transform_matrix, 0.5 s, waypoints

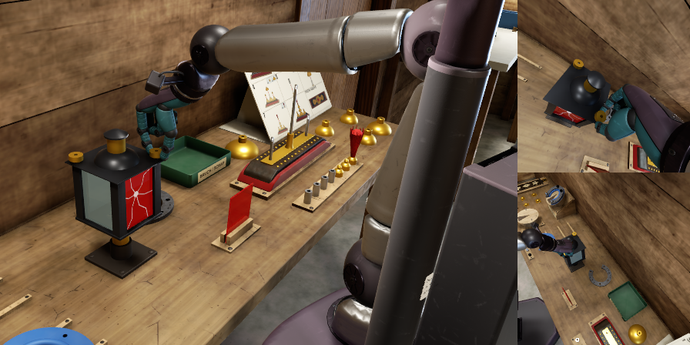R 484 138 231, 0 0 -100, 97 23 0, 9, tips 14 30 124, 16 63 126, 7 45 70, -10 41 62, -22 40 56. Camera -295 596 665, 65 -60 -46, -64 -76 8
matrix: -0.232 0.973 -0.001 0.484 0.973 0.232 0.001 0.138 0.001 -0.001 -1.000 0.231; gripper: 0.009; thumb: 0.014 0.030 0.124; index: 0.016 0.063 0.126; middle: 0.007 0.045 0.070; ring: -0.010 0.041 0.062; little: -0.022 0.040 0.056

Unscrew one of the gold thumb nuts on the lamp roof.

matrix: -0.231 0.973 -0.004 0.483 0.973 0.231 0.000 0.138 0.001 -0.004 -1.000 0.231; gripper: 0.000; thumb: 0.009 0.043 0.122; index: 0.022 0.050 0.122; little: -0.021 0.040 0.055
